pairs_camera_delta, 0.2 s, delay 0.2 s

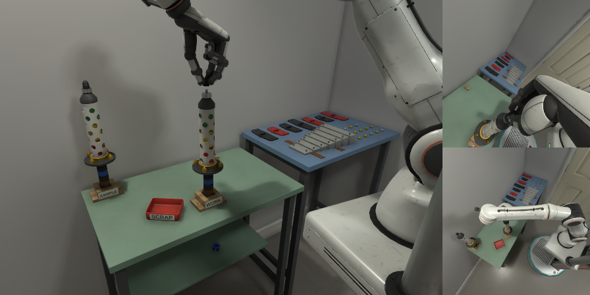R -47 -203 845, 1 90 43, 84 -24 49, 6, tips 22 54 176, 34 82 178, 8 80 177, -14 61 79, -31 60 72. Base. Camera 1330, 0 -91 -42

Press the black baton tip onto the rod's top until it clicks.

position x=+0 y=+7 z=+1 grip=-6 thumb thumb_x=+4 thumb_y=+31 thumb_z=-13 index index_x=-4 index_y=-21 index_z=-9 middle middle_x=+0 middle_y=-12 middle_z=-5 ring ring_x=+0 ring_y=+0 ring_z=+0 little little_x=+1 little_y=+0 little_z=+0 | base forward=+0 left=+0 turn_left=+0.0
